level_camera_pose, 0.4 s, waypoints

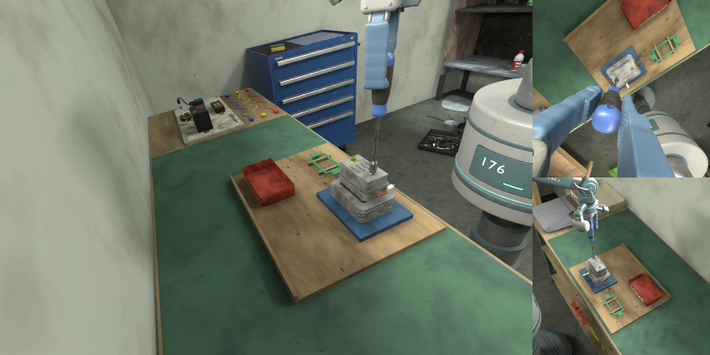R 172 153 469, 0 100 1, 49 -1 87, 31. Base. Camera 1317, -9 57 82, 99 16 0
R543538367500600501549499587031 B500500500

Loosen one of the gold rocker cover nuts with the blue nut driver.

R542533368501600500574499567017
